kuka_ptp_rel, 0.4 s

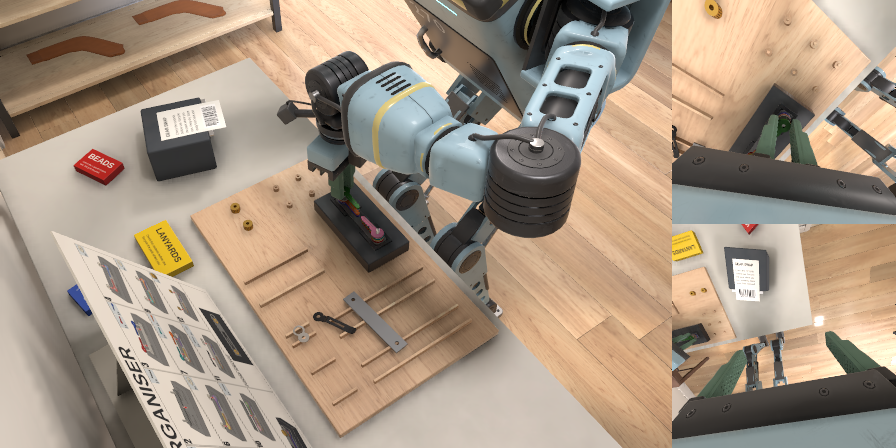R joints 161 49 -94 103 121 -108 59, 438 -249 339, 0 0 -100, 0 -100 0, 110. L joints 128 36 -98 121 92 -84 18, 419 126 73, 0 0 -100, -92 -39 0, 18. Torso joints 337. Base. Camera 800 732 860, -33 -54 -78, -84 55 -3

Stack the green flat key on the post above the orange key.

L: PTP_REL {A1 -0.24, A2 0.00, A3 -0.13, A4 -0.04, A5 -0.30, A6 0.14, A7 -0.02}
L: GRIP(12.0)
